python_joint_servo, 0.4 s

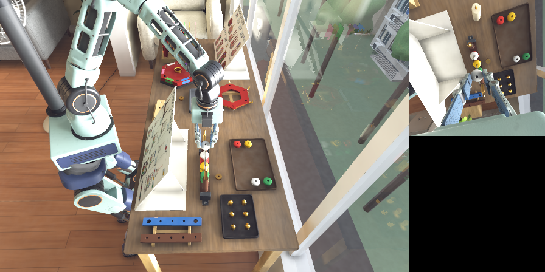R joints -13 27 -57 114 27 55 -126, 385 -233 225, 0 0 -100, 93 -37 0, 33. Torso joints 375. Base. Camera 140 -758 921, 27 60 -75, 92 -39 2
arm.servo_j([-0.234, 0.464, -0.996, 1.982, 0.478, 0.955, -2.194])
arm.gripper.move(0.033)
torso.move(0.375)
base.move(0.000, 0.000, 0.000)

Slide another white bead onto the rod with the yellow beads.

arm.servo_j([-0.215, 0.480, -0.974, 1.994, 0.497, 0.929, -2.209])
arm.gripper.move(0.027)
